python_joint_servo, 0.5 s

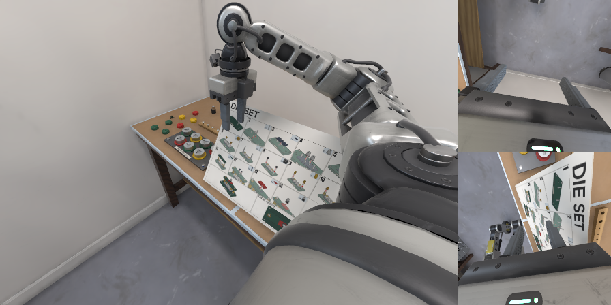R joints 80 74 -57 111 -84 113 38, 371 -358 1040, 0 -1 -100, 0 -100 1, 45. L joints 133 36 -113 87 124 -96 46, 450 187 1143, 0 0 -100, 0 100 0, 110. Torso joints 389. Base. Head -46 40. Camera 99 -61 1271, 53 -55 -64, -72 -70 0
right.servo_j([1.398, 1.287, -0.997, 1.938, -1.469, 1.972, 0.657])
right.gripper.move(0.045)
left.servo_j([2.324, 0.622, -1.973, 1.517, 2.158, -1.681, 0.805])
left.gripper.move(0.110)
torso.move(0.389)
base.move(0.000, 0.000, 0.000)
head.move(-0.800, 0.700)

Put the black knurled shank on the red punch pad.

left.servo_j([2.324, 0.622, -1.973, 1.518, 2.158, -1.681, 0.806])
base.move(0.161, 0.000, -0.002)
head.move(-0.799, 0.700)
